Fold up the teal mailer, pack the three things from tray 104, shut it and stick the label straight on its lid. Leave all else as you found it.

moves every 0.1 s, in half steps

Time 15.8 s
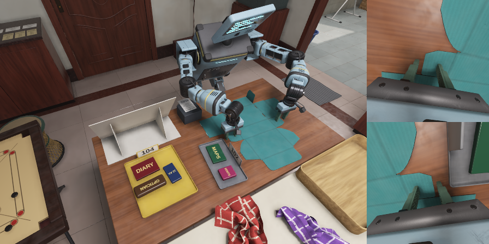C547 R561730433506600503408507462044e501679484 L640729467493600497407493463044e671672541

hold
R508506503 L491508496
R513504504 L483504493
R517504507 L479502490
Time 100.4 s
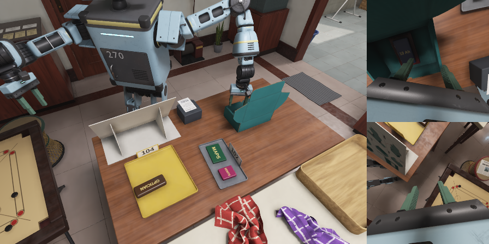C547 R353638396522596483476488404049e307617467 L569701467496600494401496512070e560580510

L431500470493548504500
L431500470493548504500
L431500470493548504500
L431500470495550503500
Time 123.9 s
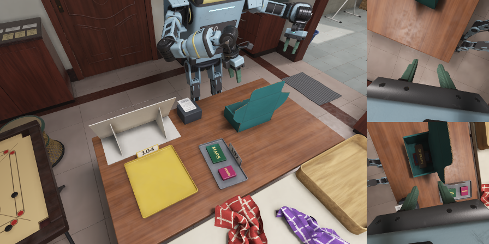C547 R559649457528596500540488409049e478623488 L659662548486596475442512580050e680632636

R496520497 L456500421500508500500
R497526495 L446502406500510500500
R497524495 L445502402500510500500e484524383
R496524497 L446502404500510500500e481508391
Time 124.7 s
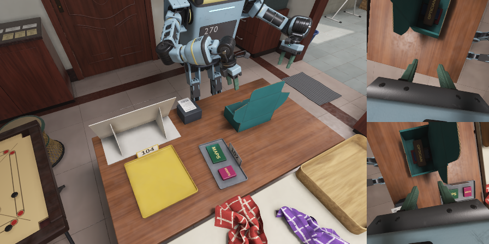C547 R557659456528596500540488409049e476628489 L637662508483596478454512588050e671642589

R496524497 L449500407498508501500
R496526497 L451502411498508501500
R498524496 L454502416498508501500
R498516496 L467502443500506500500
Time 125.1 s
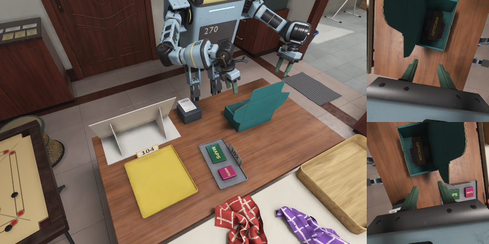C547 R557665455528596500540488409049e475630490 L626662489481596479459512591050e660640571

L485500474
L499500494
hold
hold
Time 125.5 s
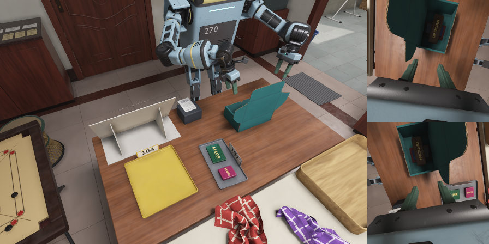C547 R557665456528596500540488409049e475631490 L626662488481596479460512591050e658639568

hold
hold
hold
R513510471500500500486 L514508470500500500486
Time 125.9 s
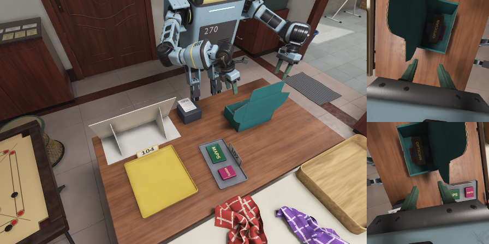C547 R557665455528596500540488409049e475631490 L626663487481596479460512591050e658639568

R525518438 L528518439
R533524423 L532524426
R533526428503500501500 L531526428503500501500
R528534448508500503500 L520534445508500503500
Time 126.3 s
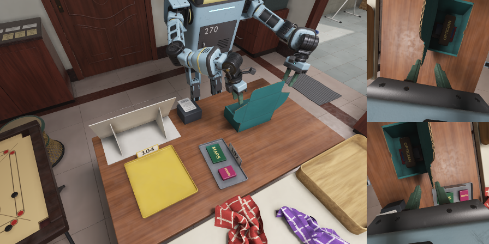C547 R563671440528596502540491409035e488629489 L633668472480596481460510591036e651635559

R523542471514500506500 L506542463514500506500
R518550491514500506500 L496550479514500506500
R516554501509500504500 L490554489509500504500
R513556504504502503500 L487556496504500500500
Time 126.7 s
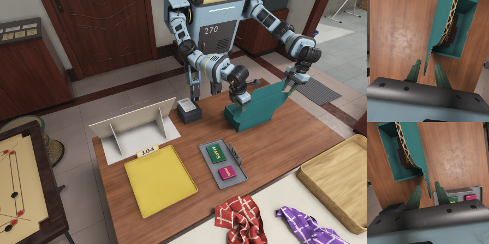C547 R567681438524597511540500408035e503629491 L631679468476596489460500591036e641632551

R512550505 L487550496
R506530504 L492530497
L497512499
R500500500
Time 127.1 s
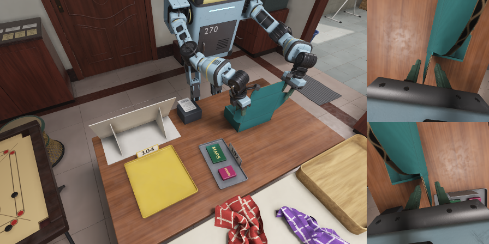C547 R568687439524597510540500408035e505632492 L630684467477597490460500591036e638634550

hold
hold
R500500500
R500500500500500500464 L500500500500500500464
hold
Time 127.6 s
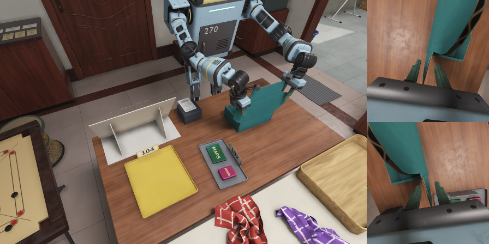C547 R568687439524597510539500408034e505632492 L630684467477597490460500591035e638634550

hold
hold
hold
hold
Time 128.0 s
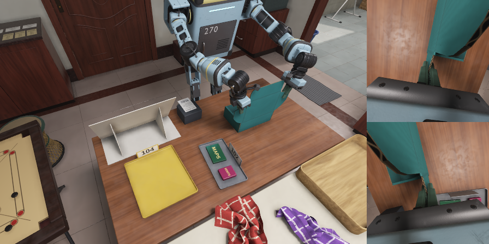C547 R568687439524597511540500408002e505632492 L630684467477597489460500591002e638634551

R499500503500508500500 L498500501500490500500
R498500505500526500500 L496500506500474500500
R496500511500538500500e453514495 L494500510498462501500
R497500513500542500500 L492500511498458501500
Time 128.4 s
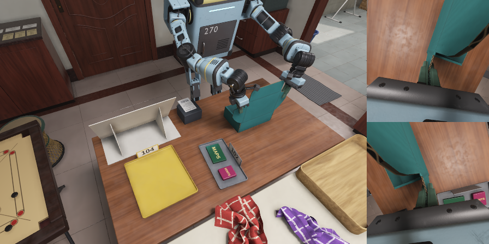C547 R568687440525597506525500403002e499634491 L630684469479597486445500584002e642638554

R497500513500544500500 L491500509500458500500
R499500512500544500500 L490500507500456500500e518516518
R500500513502544499500 L490500507500456500500e515514517
R502498513502544499500 L488500508500458500500
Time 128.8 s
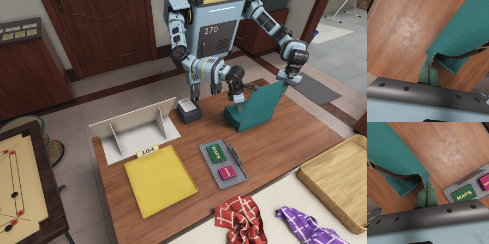C547 R567687443526597498493499400002e492637491 L628684470484597479422501562002e646642558

R504498512502542499500 L487500506500458500500
R504500512503542501500 L489500505500456500500
R506500513503544501500 L488500504500456500500
R506500513503544501500 L488500504500458500500
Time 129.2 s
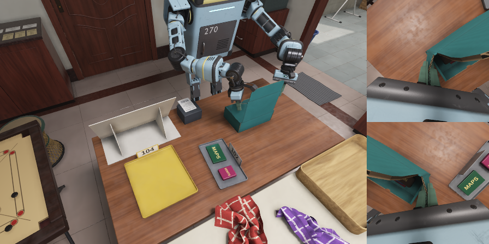C547 R568687445524597490462500408002e490639492 L626684472491597476406500534002e646646560

R506500513500542500500 L486500503498458501500
R506500513500542500500 L486500503497458499500
R506500513500542500500 L485500501497458499500
R506500513499542498500e505500502 L485500501497458499500
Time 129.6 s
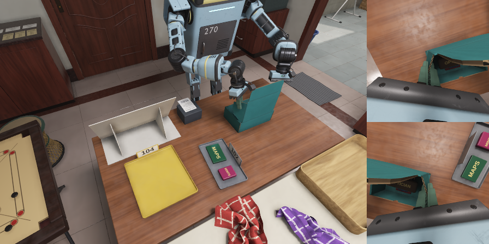C547 R569687448520596482435499424002e490641492 L623684473499596473400500504002e644648560

R509502513499542498500 L485500501495458498500
R509502513498542496500 L486500503495458498500
R509504513496542496500 L484502504492458497500
R508504516493540495500 L484502504487460497500
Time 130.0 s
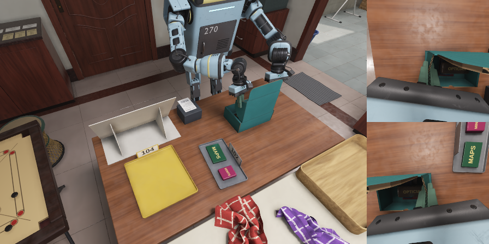C547 R571687450515595473415499448002e491642493 L620685473508595471404500472002e641651560

R506504517491538491500 L482504504485462496500
R504506518488538490500 L483506506482464496500
R502512521482530487500 L483510511476470492500e501528520
R496516527472518485500 L483514520467482487500
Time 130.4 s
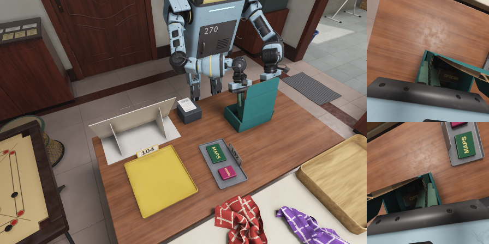C547 R572689454514590459404502473002e490647495 L617686475520591463415497448002e639657563

R490522530465506484500 L484520526462494483500
R488524530463500485500 L485522528462500481500
R489528528463496485500e454534521 L488524526463504480500
R490530525462494487500e458532523 L489526523463508480500
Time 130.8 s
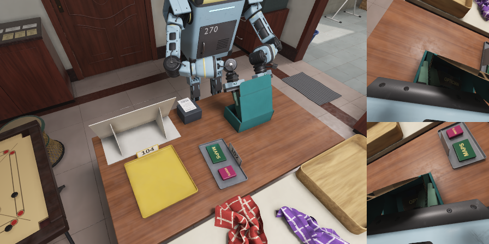C547 R569693459523573436404507473002e479655499 L614691480531574440416492447002e643666574

R488532521461494488500e464534527 L491528522464510478500
R490534521462492490500 L490530521466510477500
R492528515470494495500 L492524515473508482500
R496516509486496498500 L493512508
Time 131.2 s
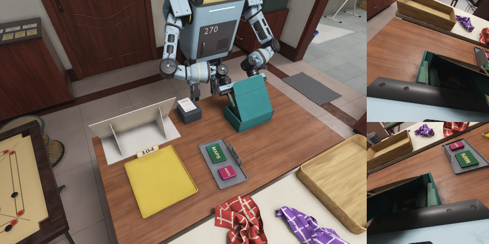C547 R567699463532551420406507467002e473662505 L613696485537551422412493453002e645672585

R500508504496498502500 L496504502
hold
R501504502
R501504502501500502528
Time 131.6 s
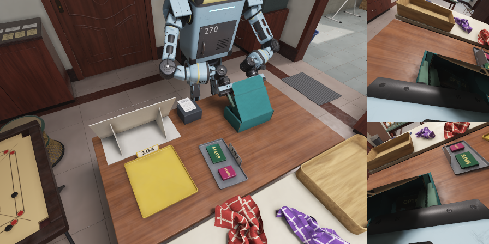C547 R567699463533550420406507466003e472662505 L613697485537550422412493454002e645673585

hold
hold
hold
hold
hold
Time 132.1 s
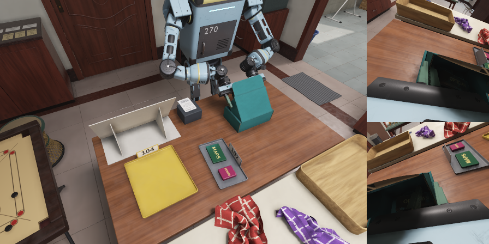C547 R567700464532550420406507466030e473663505 L613697485537550422412493454002e645673585

R495492512498496505500 L499502498500500500500
R484476535498490510500
R478464549497482517500
R479462548495476525500e471468483
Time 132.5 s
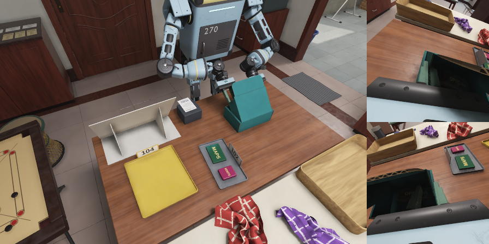C547 R564694471535552422410497457030e469661505 L613697485537550422412493454002e645673585

R487464540494470532500
R491466531494466537500
R496466527495466540500 L500500500
R496468524494466541500
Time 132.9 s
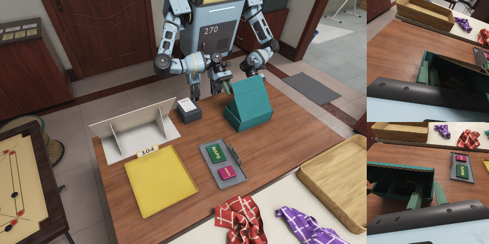C547 R562687478538559429427472438030e466652500 L613697485537550422412493454002e645673585

R496468524493464539500
R496468524493464539500e505448475
R499468525493464539500e512446474
R502470521492464538500
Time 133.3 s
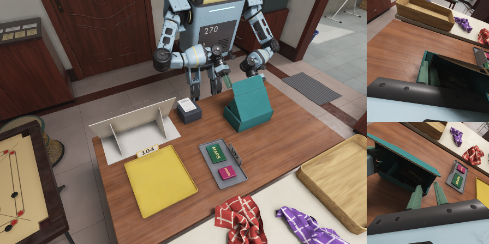C547 R561680483538566435457451424030e467641495 L613697485537550422411494454002e645673585

R506472517488462535500
R511472513487458531500
R515474508486456530500
R520474504484456526500
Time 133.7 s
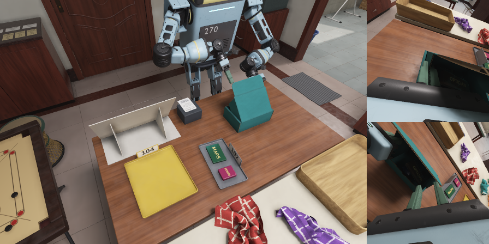C547 R564674486542569441494437422030e468633491 L613697485537550422411494454002e645673585

R525476501484454521500
R528480497482454518500e498458492
R530490489485460514500
R533508481489472510500
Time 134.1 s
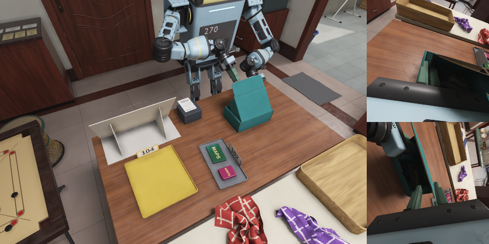C547 R570671484551568447525430434030e469624490 L613697485537550422411494454002e645673585

R532526475494486505500
R530536471499494503500
R524530477
R512514487
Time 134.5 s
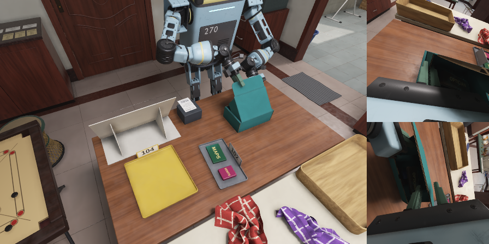C547 R576677479552569449530430436030e473627489 L613697485537550422411494454002e645673585

hold
R498500501
hold
hold
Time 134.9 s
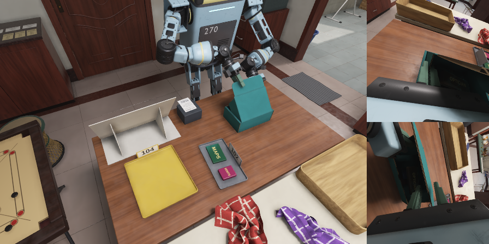C547 R576677479552568449530429436030e473627489 L613697485537550422411494454002e645673585

R500500500500500500470 L500502500500500500518
hold
hold
hold
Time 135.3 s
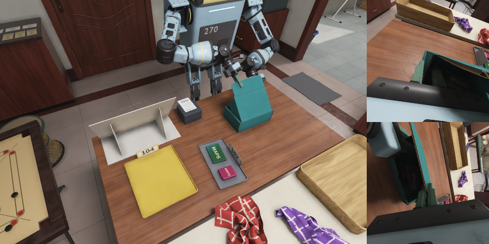C547 R576677479552568449530429436002e473627489 L613697485537550422411494454020e645673585

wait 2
L497496504
L485482528
L477468552502500499500e509500513
L495460563514508493500
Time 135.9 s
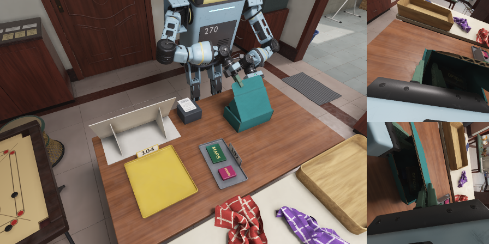C547 R576677479552568449530429436002e473627489 L610694490537550422411494454020e646673587

L524460557528518488500
L547468546538524486500
R500502500497502499500 L555474535541528484500
R500500496483502493500 L550482520542534486500
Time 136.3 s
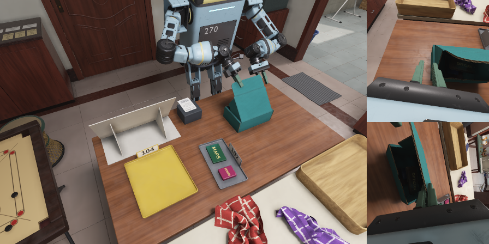C547 R576677479552568448529429436002e473627490 L618687501531565430405513470020e658664591

R503498492468502485500 L538492505538538488500
R504500489459502480500 L530500494538538490500e536444491
R502500490456502479500 L524504486536540491500e527448482
R503502492454502478500 L521508479534542492500
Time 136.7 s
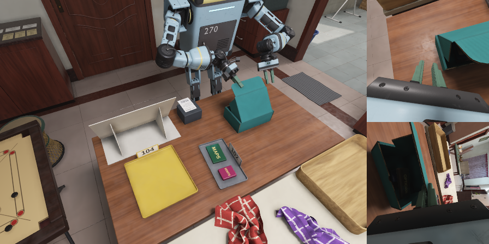C547 R576677478559546433520412457002e472636492 L624686501518580443403525504020e666652589

R502506495454500478500e502554517 L516514474535542494500
R502508495454500478500 L512512470533542495500
R502510495455500478500 L511516468531544496500
R502512495456502479500e515546521 L508518467531544496500
